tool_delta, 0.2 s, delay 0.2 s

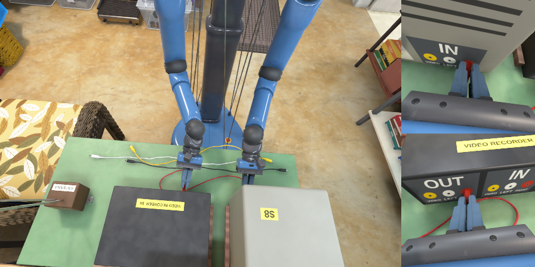R -21 821 200, -16 57 -80, -99 -14 9, 6. L 225 820 178, -5 58 -82, -100 0 6, 11. Base. Camera 872, 4 89 46, 100 -5 0

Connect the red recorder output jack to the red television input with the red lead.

R502500500500500500494 L500499499500499500489
